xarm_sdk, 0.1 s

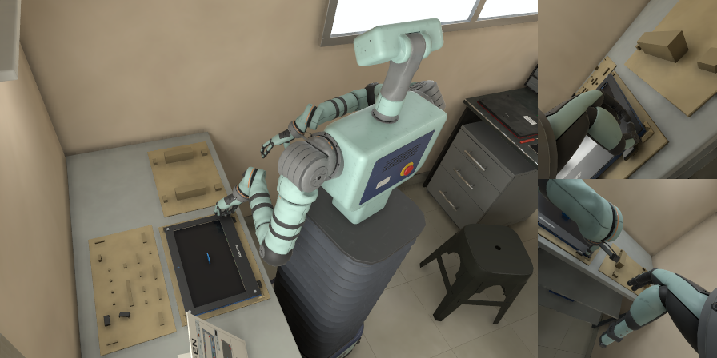R 327 41 994, 2 3 -100, 53 84 3, 81, tips 13 -10 103, 18 89 104, 3 89 106. L 296 279 839, 0 0 -100, -26 -96 0, 0, tips 14 -30 91, 15 -47 92, 5 -36 58. Base. Camera -448 761 2005, 51 -45 -73, -59 -80 9
right.set_servo_cartesian([327.3, 40.8, 994.5, 178.1, 0.0, 147.7])
right.set_gripper_position(850)
right.move_thumb(12.7, -10.4, 103.3)
right.move_index(17.8, 89.0, 104.3)
right.move_middle(3.1, 89.3, 105.7)
left.set_servo_cartesian([296.3, 278.6, 839.4, 179.8, -0.1, -15.3])
left.set_gripper_position(0)
left.move_thumb(14.5, -29.7, 90.7)
left.move_index(15.4, -47.0, 91.7)
left.move_middle(5.5, -36.3, 57.5)
base.move(0.0, 0.0, 0.0)

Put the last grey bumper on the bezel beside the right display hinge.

right.move_thumb(12.6, -10.3, 103.3)
right.move_middle(3.9, 88.6, 106.3)
left.set_servo_cartesian([296.6, 278.7, 839.4, 179.8, -0.2, -15.3])
left.set_gripper_position(19)
left.move_thumb(14.5, -27.7, 90.6)
left.move_index(15.4, -49.0, 91.8)
left.move_middle(5.4, -36.3, 57.4)
base.move(0.0, 0.1, 0.0)
